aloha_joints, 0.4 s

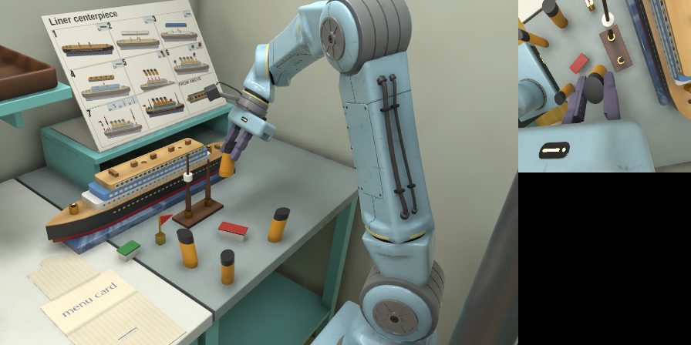R joints -10 16 -40 109 19 89 31, 479 -55 154, 14 54 -83, 97 -26 -1, 23. Torso joints 334. Camera -53 577 571, 50 -71 -49, -79 -61 6
[-0.179, 0.280, -0.690, 1.904, 0.328, 1.554, 0.540, 0.32, 0.334]

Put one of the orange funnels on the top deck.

[-0.164, 0.335, -0.622, 1.576, 0.186, 1.832, 0.581, 0.00, 0.334]
